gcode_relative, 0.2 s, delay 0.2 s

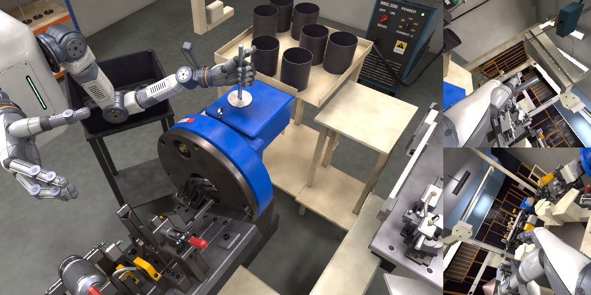R 517 -57 1530, 80 60 9, 60 -78 -18, 96, tips 15 -12 123, 21 106 124, 4 106 125, -13 107 122, -28 104 102. L 453 479 1301, 94 -24 23, -23 -97 -7, 0, tips 63 -97 79, 22 -44 68, 5 -45 65, -12 -43 59, -29 -43 56. Camera 893 -164 1887, -44 50 -75, 77 63 -3

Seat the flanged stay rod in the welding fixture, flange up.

T2 G91 G1 X6.2 Y-8.1 Z11.6 A5.7 B0.5 C1.0 S0.0
T2 M100 (ring) -0.9 1.0 -1.2
